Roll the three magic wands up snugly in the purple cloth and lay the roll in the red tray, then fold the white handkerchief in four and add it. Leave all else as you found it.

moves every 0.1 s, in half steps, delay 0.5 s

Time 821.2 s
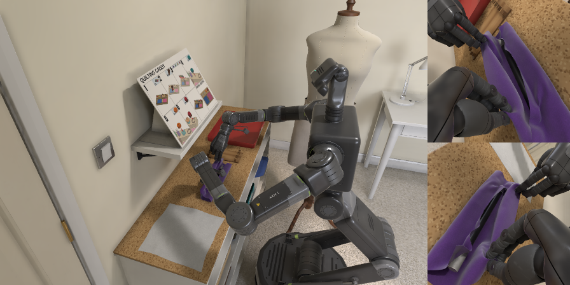C533 R500725551475597509467500406000t515537624i523549625m507548625r490543556l478542551e585689605 L481725508476597508467500406000t516456625i525446626m506453625r490458556l478458551e519689416

R539526490507500519500 L537528482507500519500
R535530491507500519500 L531532486507500519500
R531530492506500517500 L530532488506500517500e527510468
R529530491506500517500 L528530489504500517500
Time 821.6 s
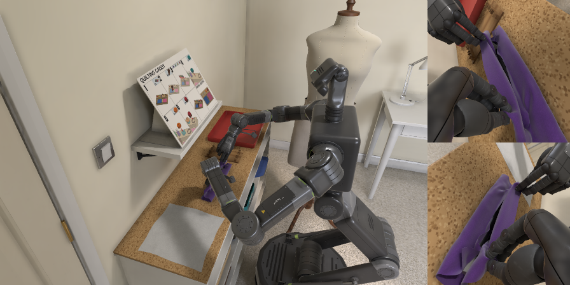C533 R508726550464592513467500406000t515538624i524549625m507549625r490543556l478542551e593691609 L488726504464592513466500406000t516456625i525445627m506453625r490457556l478458551e523691407

R521522495505500513500 L520522491503500514500
hold
R504502501
L500500498
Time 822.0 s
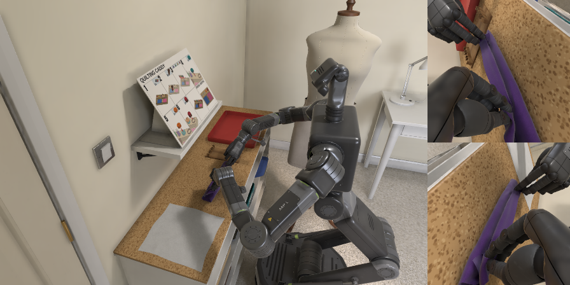C533 R515731548452586517467500406000t515538624i524550625m507549625r490543556l478542551e603695611 L495731501452586518466501406000t516456625i525445627m506453625r490457556l478458551e530694399

hold
Rt501511496i498495498
R502500501t500501499i500505501m500505500r500500502l500499501 L501500498t499499499i499500499m501494500r500501502l500501501
R506500500t500483501i501518502m500520502r500499503l501499503 L505500497t499521501i501482500m501476502r500504504l501501503
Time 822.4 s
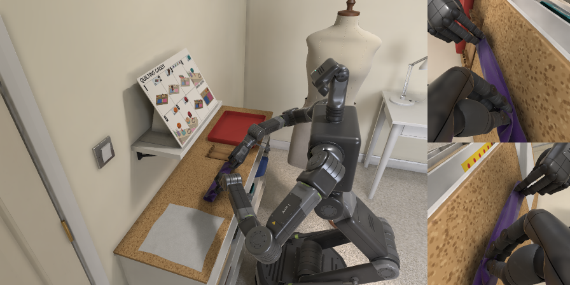C533 R518735546445582519467500406000t515538624i524550625m507549625r490543556l478542551e608698611 L498735500446582520466500406000t516456625i525445627m506453625r490457556l478458551e534696395

R508498500t500469501i500532501m500536501r500498508l501497506 L507500496t499535500i501472500m501463501r500502508l501503506
R510496498t500470500i500530500m499530500r500499505l501498507 L510498498t499530500i499473499m500470500r500501507l501502507
R507496496i499519498m499519498 L507496496t499522498i498483498m499481498
R508496498500500498500i499509499r500500502 L507494496500500498500i498493499r500500502
R506492500498500492500l500500501 L503490495498500492500t500506499r500500501l500500501
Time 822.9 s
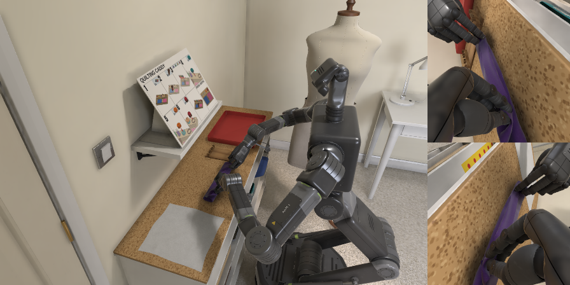C533 R518735546446582519467500406000t516539624i524552626m507552625r490542557l478541552e609698611 L498735500446582519466500406000t516456625i525443626m506450625r490458557l478459552e534696394

R503484505497500486500i500502500m500501500r500500502e484478510 L501484496495500487500r500500501
R502476508492502477500r500500502 L496476493493498479500
R501468510489504472500 L496468491491496471500
R498468509485514473500 L492468492495486470500
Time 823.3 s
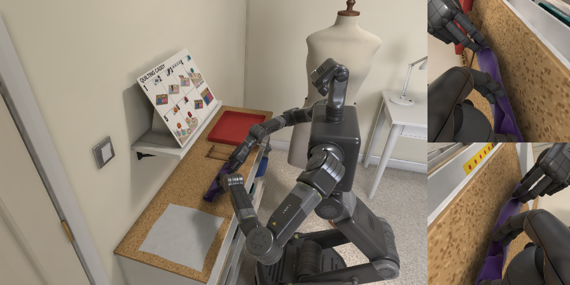C533 R520735546446582519467500406061t515509625i524584626m506585626r490541563l479539558e609698612 L500735499446582519466500406057t515488625i524416626m507416626r490460565l479461558e535696394

R496474507484524479500 L493474496498476474500
R495486503484534487500 L492486500501466481500
R490490502488538495500 L493492504505462486500
R492496500489540497500 L493494506506460492500
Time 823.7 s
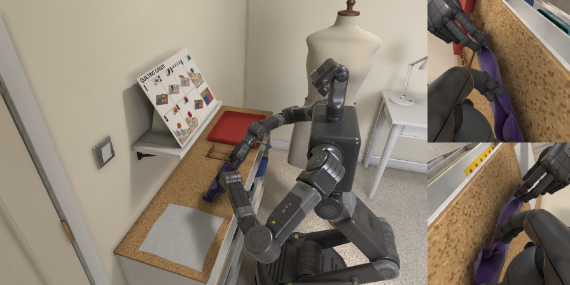C533 R521733547453587517466500406066t515506624i524587626m506587625r490541565l479539559e607695613 L500732498453587517467500406066t515494624i524413626m506413625r490460566l478461559e533694394

R490496501489540499500 L493496504506460492500
R490496501489540499500 L490496502506460492500
R490496501491540498500 L491496504508460492500
R490494501491540498500 L493496504508462492500
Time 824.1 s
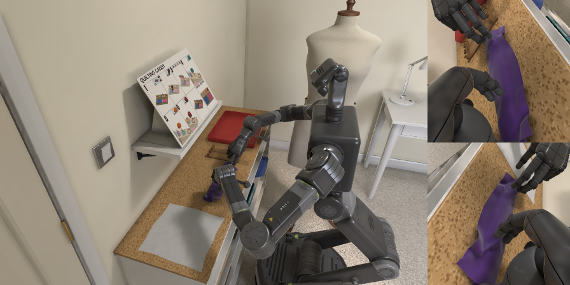C533 R520728548469594513453497412066t515506624i524587626m506587625r490541566l479539559e604693613 L499728497467594509481503402066t515494624i524413626m506413625r490460566l478461559e530691396

R490496501489538499500 L493496504506462492500
R490496501489538499500 L490496502506460492500
R490496501489540499500 L491496504506460492500
R492496500491540498500 L491496504506460492500
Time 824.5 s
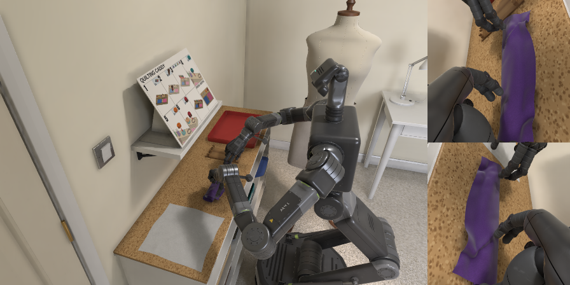C533 R518728549475596513431492428066t515506624i524587626m506587625r490541566l479539559e604696611 L497727498472596505509508401066t515494624i524413626m506413625r490460566l478461559e531694397

R492496502491540498500 L493496504506462492500
R490494502491540498500 L493496504506460492500
R490496502491538498500 L490494502506460492500
R490496501489538499500 L491496504506460492500
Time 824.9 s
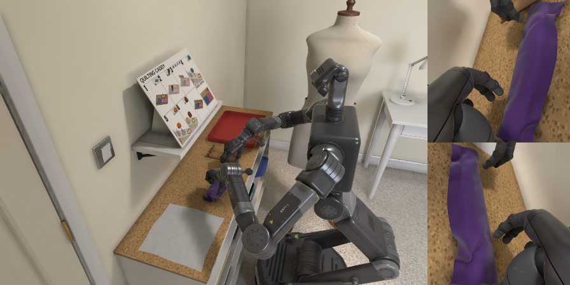C533 R516727549480597513414489450066t515506624i524587626m506587625r490541566l479539559e602701607 L495727498476597503535511407066t515494624i524413626m506413625r490460566l478461559e532699400

R490496501489538499500 L490496502504462493500
R490496501489540499500 L493496504504460493500
R490496502491540498500 L490494502506460492500
R492496502491538498500 L493496504506462492500
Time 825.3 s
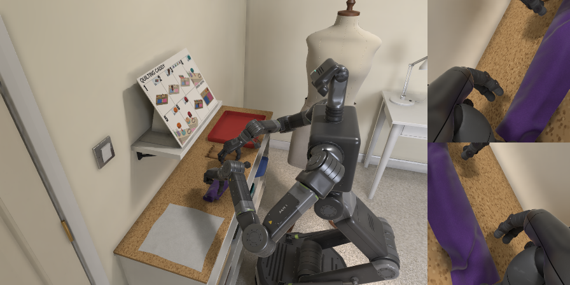C533 R514727549485598511404488476066t515506624i524587626m506587625r490541566l479539559e599706602 L493727499481598502560513421066t515494624i524413626m506413625r490460566l478461559e532703405

R492496502491536498500e475506475 L492496502505466495500
R494496501493530498500e481504480 L495496503505472495500
R496496501496520499500 L496496501503478497500
R498496500498510499500 L500496500501488498500
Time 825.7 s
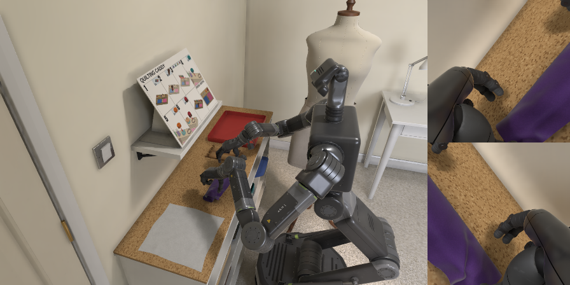C533 R512726549488599507401488503066t515506624i524587626m506587625r490541566l479539559e595710596 L491726500487599501580512441066t515494624i524413626m506413625r490460566l478461559e532707411

L502498500
R502498500500502500500
R502498500
hold
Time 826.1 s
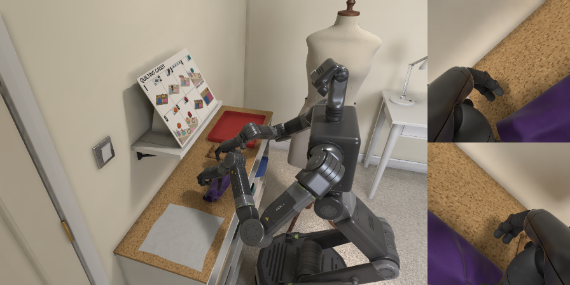C533 R510726550491600503405491528066t515506624i524587626m506587625r490541566l479539559e591712591 L490726500491600503592509462066t515494624i524413626m506413625r490460566l478461559e532710418

R502506500500498498500 L502506500500500498500
R504522499499498494500 L502522500499500494500
R504538499498500490500 L504538499496500491500
R504542499496500491500 L504542499496500491500e504504499
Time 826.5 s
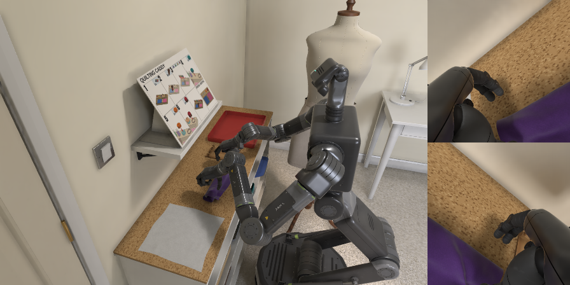C533 R510726550492600503406492534066t515506624i524587626m506587625r490541566l479539559e590712590 L490726500492600503594509467066t515494624i524413626m506413625r490460566l478461559e532710419

R504540499496500491500 L504540499496500491500
R504532501 L502532500499500494500
R504524499 L502524501
R504520499 L502520500
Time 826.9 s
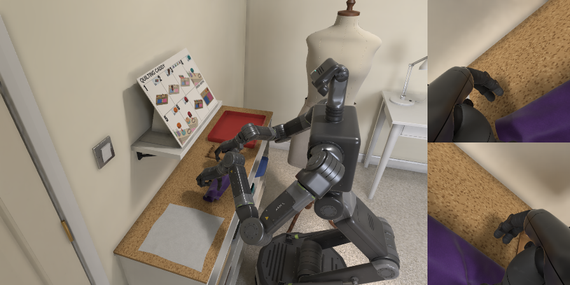C533 R510728550494600502406493533066t515506624i524587626m506587625r490541566l479539559e590712590 L490728500494600503594507467066t515494624i524413626m506413625r490460566l478461559e533711419

R502516500500500500500 L502514500
L502508500
hold
hold
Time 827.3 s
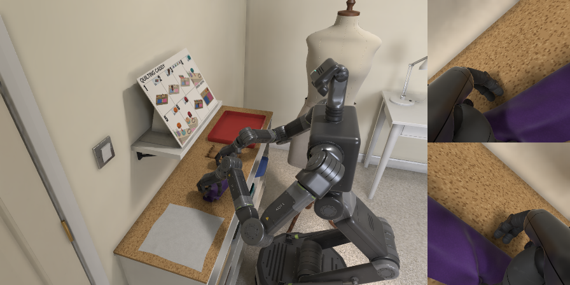C533 R510736549500600500406500533066t515506624i524587626m506587625r490541566l479539559e592714589 L490736500500600500594500467066t515494624i524413626m506413625r490460566l478461559e534712419

hold
Rt500507501i500495500m500495501 Lt500494500i500505500m500506500
Rt500513501i500490500m500489501 Lt500488500i500510500m500511500
Rt500513500i500489500m500488500 Lt500487500i500511500m500512500
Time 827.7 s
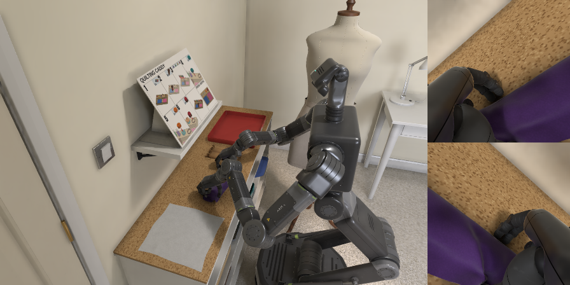C533 R511739549500600500406500533067t515506624i524587626m506587625r490541566l479539559e593715588 L490739500500600500594501467066t515494624i524413626m506413625r490460566l478461559e535713419

Rt500510500i500488500m500488500 Lt500489500i500512500m500512500
Rt500510500i500488500m500487500 Lt500490500i500513500m500512500
Rt500498500i500487500m500487500 Lt500502500i500513500m500512500
Ri500499499m500486499 Li500506499m500514499
Rt500502499i499495498m500497498 Li499501499m500514499
Rt500510499i499495498m500497497r500500499l500500499 Lt501492499i499506498m500502498
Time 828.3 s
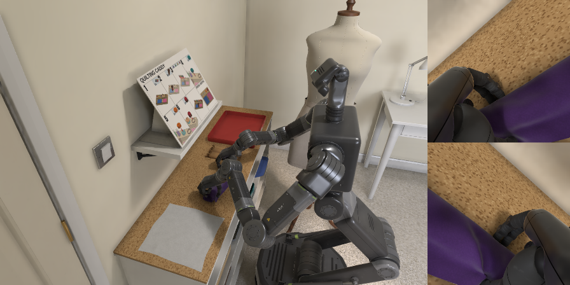C533 R511739549500600500406500533052t515513625i524579626m506579626r490541566l479539559e593715588 L490739500500600500594501467050t515486624i524422626m506421625r490460566l478461559e535713419

Rt500514499i499493499m500495497r500500497l501500497 Lt501486499i499508498m500503497r500500498l501499498
Rt500515499i499492499 Lt501483499i499509499m500505497r500500497
Rr500500497 Li499509498l501500497
Rr499500497l500500497 Lr500500497l501500497
